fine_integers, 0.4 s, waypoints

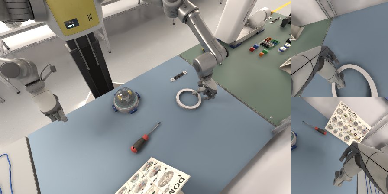R 516 -297 143, 0 0 -100, 100 0 0, 23, tips 15 23 122, 17 78 124, 7 47 80, -11 43 71. L 783 331 32, -22 -21 -95, -68 -67 30, 19, tips 16 -26 123, 18 -75 123, 7 -47 80, -11 -43 71. Base. Camera 1004 -172 705, -49 32 -81, 59 81 -4
51628,-29723,14308,-22219,-22174,45,2315,1523,2330,12189,1689,7791,12375,716,4740,7954,-1073,4346,7116,78297,33121,3216,26376,-10966,-1731,1871,1563,-2617,12260,1752,-7503,12328,651,-4714,8004,-1091,-4345,7131,0,0,0

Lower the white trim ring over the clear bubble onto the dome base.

51568,-29755,14323,-22120,-22278,-51,2320,1507,2342,12188,1687,7795,12371,718,4740,7964,-1071,4345,7125,78668,33022,1241,26468,-11092,-1596,1878,1572,-2620,12266,1745,-7503,12322,630,-4739,8007,-1091,-4345,7199,52,-2,1
